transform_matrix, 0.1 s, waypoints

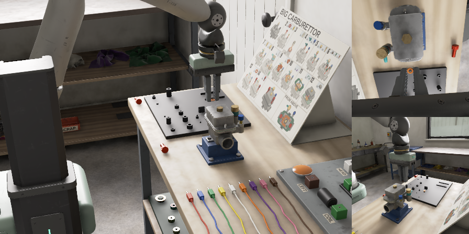R 100 -475 995, 0 -1 -100, 0 100 -1, 11. Camera -1285 -23 1649, 87 -22 -44, -26 -96 -3
matrix: -1.000 -0.004 0.003 0.100 -0.004 1.000 -0.006 -0.475 -0.003 -0.006 -1.000 0.995; gripper: 0.011

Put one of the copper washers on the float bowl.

matrix: -1.000 -0.003 0.001 0.087 -0.003 1.000 0.002 -0.476 -0.001 0.002 -1.000 0.987; gripper: 0.010
